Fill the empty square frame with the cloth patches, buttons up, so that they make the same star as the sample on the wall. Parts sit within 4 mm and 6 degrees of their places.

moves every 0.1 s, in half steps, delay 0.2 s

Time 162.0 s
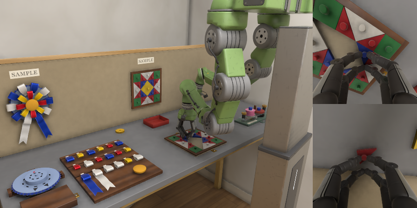C518 R561641670476595520434499425009t518486647i518511647m482505646r482493646e610583588 L539641550500600500408500539008t518511646i518487646m482495645r482505645e560594478

Rt500510496i500485494m500487493r500513494
Rt500507497i500490496m500492496r500508496
Rt500505498i500492497m500494497r500506497
Rm500493497
R499496498t500506498 Lt500492497i500513495m500511495r500489495
R500486496 Lt500497499i500505499m500504499r500496499
R499472494 Lt500501500i500499500m500499500r500501500
R499458480 Lt500501500i500499500m500499500r500501500
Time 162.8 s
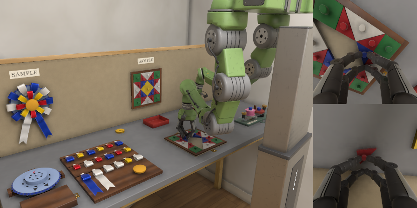C518 R561640670476595520434499425009t518486647i518511647m482505646r482493646e610583588 L539641550500600500408500539008t518511646i518487646m482494645r482506646e560594478

R498448463500494500500 Lt500502499i500499499m500498499r500502499
R493452435500472500500i500491497r500508497 Lt500502500i500498500m500498500
R490460410500448500500t500508497i500489496m500490496r500509496 Lt500506500i500495500m500493500r500507500
R490478392499426498500t500509496i500487495m500489495r500511495 Lt500511501i500488500m500486501r500515501
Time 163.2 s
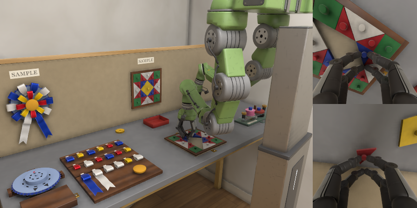C518 R561631665475595519437500422009t518486647i518511647m482505646r482493646e611583585 L539641550500600500408500539012t518513646i518484646m482492646r482508646e560594478

R490492383499410498500t500510496i500486494m500487494r500513494 L501498497t500509500i500486500m500486501r500514501
R489498381500402500500t500511495i500484493m500486493r500514493 L499488498t500506500i500494500
R492500382498400501500t500512495i500482492m500485492r500516493 L496474500i500501500
R494500383497400499500 L482456504r500502500
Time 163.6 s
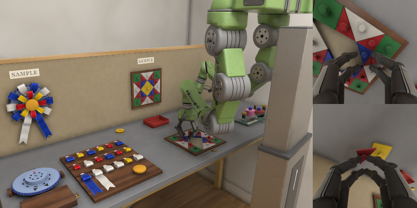C518 R558627641470595504490501401008t518486646i518511647m482504646r482493646e614586575 L539641550500600500408500539034t518523646i518473646m482479647r482521646e560594478

R496500382497400499500 L464442508
R497500384498402501500 L436434511
R497500384498402501500 L413432513
R500502385499400498500 L401438510
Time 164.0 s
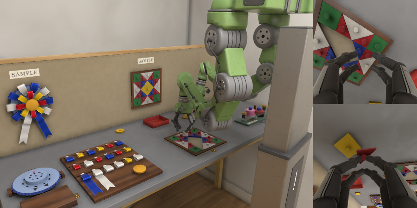C518 R557627615475595482559501420008t518486646i518510647m482504646r482493646e616586567 L533630552500600500408500539033t518524646i518475646m482476647r482523646e559591481

R501504386499400498500 L396448506
R502504388497400499500 L398466496
R504504389497402499500 L404482489
R503506392497404499500 L408492480
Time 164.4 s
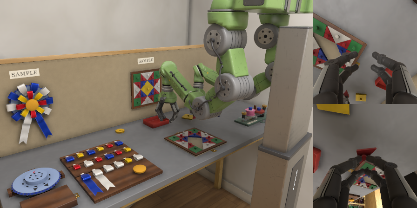C518 R557628590494596471598500481008t518486646i518510647m482504646r482493646e618581559 L511618554501600500408501539033t518524646i518476646m482476647r482524646e551583492

R502508393497412499500 L411496472
R500508394498438501500 L414498464
R498508394498468501500 L419498457
R495508393498488501500 L425500450
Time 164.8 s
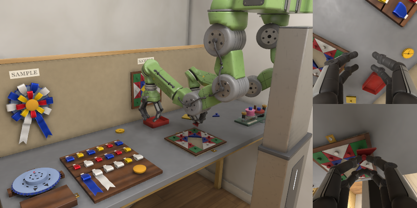C518 R558629567515595474589499546008t518486646i518510647m482504646r482493646e618575553 L490617549501600500408501539033t518524646i518476646m482476647r482524646e542579497

R493508394 L427500442
R493508394 L432498433
R494508396 L435498425
R494506410 L439498416499500503500
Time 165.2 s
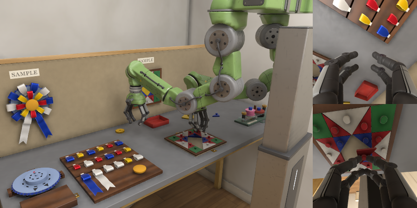C518 R556631544517595475583499555008t518486646i518510647m482504646r482493646e621579549 L473617538501600500408501539033t518524646i518476646m482476647r482524646e534577496

R496504427 L445498413
R497502453 L455496420
R500502478 L467496432
R501500493t500511496i500485494m500487494r500513494 L483498455
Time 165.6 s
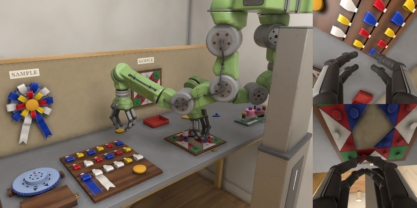C518 R555632526517595475584499555008t518486646i518510647m482504646r482493646e621583547 L460617520500600500408500539033t518524646i518476646m482476647r482524646e529576492

Rt500507497i500491496m500492496r500508496 L494498478
Rt500506498i500492497m500494497r500506497 L499498494
L502498499
Rm500493497
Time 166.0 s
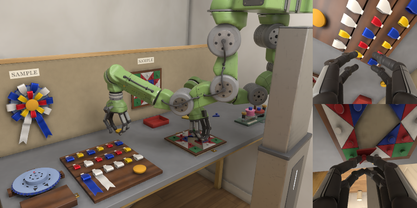C518 R554632524517595474584500554008t518486646i518511647m482504646r482493646e620584547 L456617511500600500408500539033t518524646i518476646m482476647r482524646e526575489

hold
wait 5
R505500502 L505496502
hold
hold
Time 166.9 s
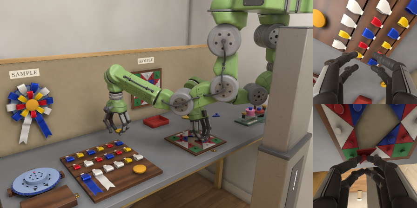C518 R554632524517595474584500554009t518486647i518511647m482505646r482493646e620584547 L456617511500600500408500539033t518524646i518476646m482476647r482524646e526575489

hold
R505502502
R505506502
R508510503
R508514503
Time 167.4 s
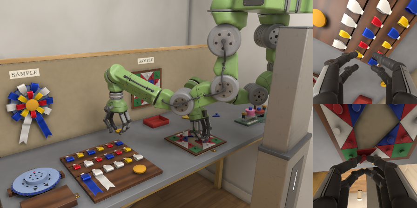C518 R555633525517595474584500554009t518486647i518511647m482505646r482493646e621584547 L456616512500600500408500539033t518524646i518476646m482476647r482524646e527575489

R505518502
R503520501
R504518498
R504514498
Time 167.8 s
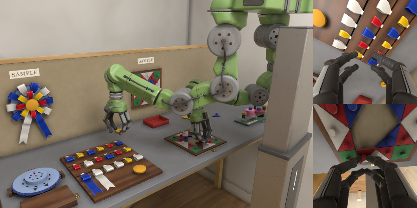C518 R556636525517595474584500554009t518486647i518511647m482505646r482493646e622585547 L456616512500600500408500539033t518524646i518476646m482476647r482524646e527575489

R503508496
R503504492
R505502491i500491497r500508497
R505502493t500508497i500489496m500490496r500509496
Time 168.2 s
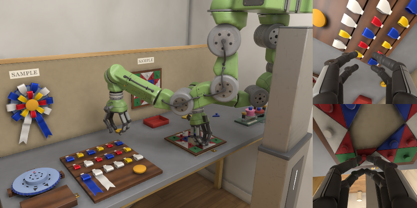C518 R556639525517595474584500554009t518486647i518511647m482505646r482493646e622586547 L456617512500600500408500539033t518524646i518476646m482476647r482524646e527575489

R505502496t500509496i500488495m500489494r500511495
Rt500511495i500486494m500487493r500513494
Rt500512495i500485494m500486493r500514493
Ri500483492m500485492r500516492
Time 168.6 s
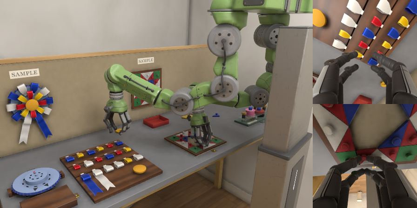C518 R556639523517595474584500554008t518486647i518511647m482504646r482493646e622587547 L456616512500600500408500539033t518524646i518476646m482476647r482524646e527575489

Rt500512495i500483493
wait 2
Rt500506498i500491497m500492497r500508497
Rt500499500i500499500m500499500r500501500
Ri500501500m500501500r500499500
Rt500499500i500502500m500501500r500499500
Rt500498500i500502500m500502499r500498499
Rt500497500i500503500m500502499r500497499
Rt500492500i500509500m500511500r500491500
Rt500494500i500510500m500512501r500491501
Ri500510501m500510501
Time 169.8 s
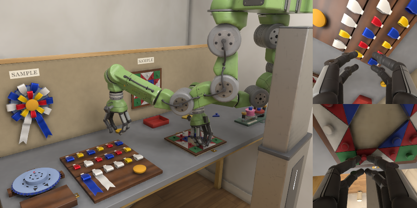C518 R556639523517595474584500554013t518483647i518512646m482507646r482490646e622587547 L456617512500600500408500539033t518524646i518476646m482476647r482524646e527575489

Ri500507500
R502494499t500498501i500505501r500498500
R503484501500502500500m500501500
R500468509500506500500t500501500i500498500
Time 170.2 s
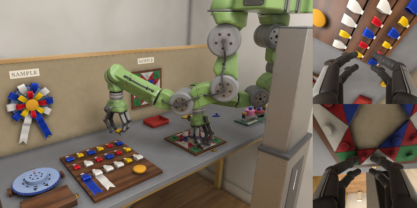C518 R556639523517595474584500554027t518479646i518521646m482518647r482482647e622587547 L456616512500600500408500539033t518524646i518476646m482476647r482524646e527575489

R493456523500512500500t500503500i500496500
R483456544503522501500i500496500
R473462568505536502500t500502500
R468474586505546502500
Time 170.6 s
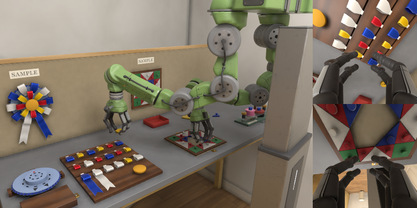C518 R555633526515595473587500550028t518479647i518522647m482519647r482481646e622585547 L456616511500600500408500539033t518524646i518476646m482476647r482524646e527575489

R468488595505550502500i500499500
R473498600507554501500
R479500599507554501500
R484500596507554501500
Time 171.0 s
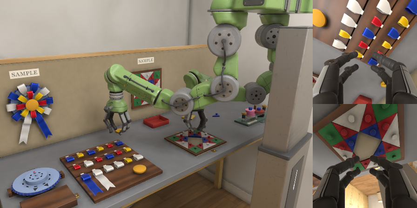C518 R548628543506596473598500520024t518480647i518520647m482519647r482481646e620583549 L456617512500600500408500539033t518524646i518476646m482476647r482524646e527575489

R490502594509554500500
R495502591508556498500
R501500590508556498500
R509500589507554497500
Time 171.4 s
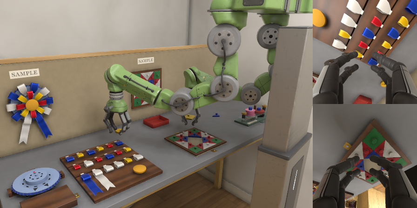C518 R544628565495597477598500479023t518480647i518519647m482519647r482481646e617585552 L456616512500600500408500539033t518524646i518476646m482476647r482524646e527575489

R515502586507554497500
R518502584507554497500
R527504583506554495500
R533506582506554495500
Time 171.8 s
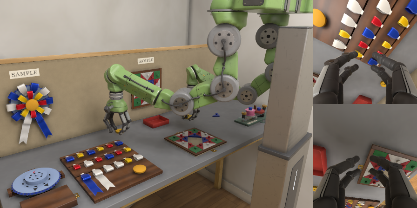C518 R545628585490598485581499441023t518480647i518519647m482519647r482481646e616586556 L456616512500600500408500539033t518524646i518476646m482476647r482524646e527575489

R541510580505554493500
R546508578504554494500
R554510574504554494500
R558510574504554494500
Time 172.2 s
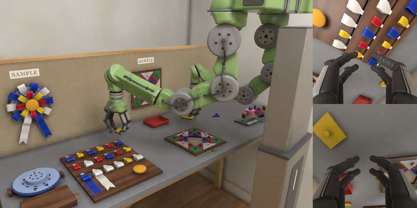C518 R552630603489599493550499413023t518480647i518519647m482519647r482481646e616587560 L456616512500600500408500539033t518524646i518476646m482476647r482524646e527575489

R566512572503554492500
R573514569503554492500
R580512568501554493500
R587510565501554493500
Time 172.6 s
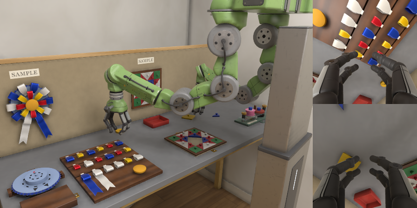C518 R564632620492600498511499401023t518480647i518519647m482519647r482480646e617588563 L456616512500600500408500539033t518524646i518476646m482476647r482524646e527575489

R592510562501554493500
R588510553499548494500
R578508542497540495500
R559504529500528496500
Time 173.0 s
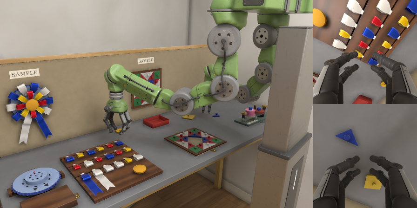C518 R583635634497600500469499405023t518480647i518519647m482519647r482480646e620589567 L456616512500600500408500539033t518524646i518476646m482476647r482524646e527575489

R534504515501516497500
R513502505
R504500500499502498500
hold
